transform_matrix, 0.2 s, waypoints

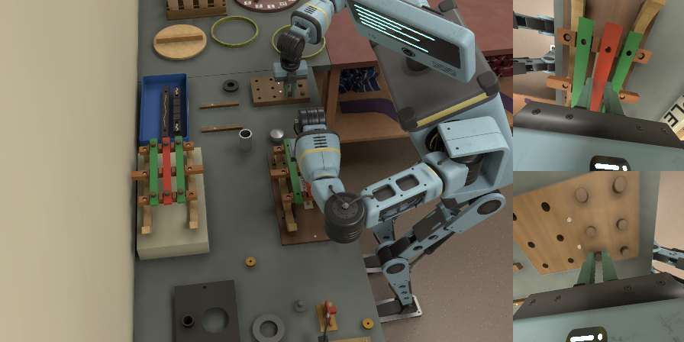R 390 -373 27, -1 0 -100, -100 0 1, 13. L 404 57 114, 0 0 -100, 100 0 0, 21. Base. Camera 661 1140 1459, -6 -63 -77, -99 12 -2
right matrix: 0.002 -1.000 -0.005 0.390 -1.000 -0.002 0.003 -0.373 -0.003 0.005 -1.000 0.027; gripper: 0.013
left matrix: 0.002 1.000 -0.002 0.404 1.000 -0.002 0.001 0.057 0.001 -0.002 -1.000 0.114; gripper: 0.021
base: 0.000 0.000 0.000

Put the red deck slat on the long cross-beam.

right matrix: 0.002 -1.000 -0.004 0.390 -1.000 -0.002 0.004 -0.372 -0.004 0.004 -1.000 0.027; gripper: 0.000
left matrix: 0.002 1.000 -0.002 0.404 1.000 -0.002 0.000 0.057 0.000 -0.002 -1.000 0.103; gripper: 0.000
